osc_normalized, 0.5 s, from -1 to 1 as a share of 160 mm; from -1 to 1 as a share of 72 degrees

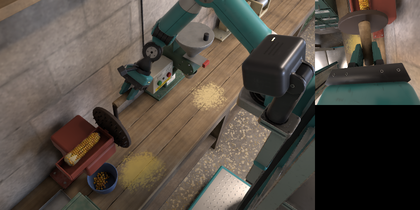R 642 183 418, 13 64 -76, 99 1 17, 25. Camera 120 643 1237, 39 -47 -79, -77 -64 1

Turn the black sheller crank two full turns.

[-0.005, -0.010, 0.022, 0.003, 0.001, 0.000, -0.24]
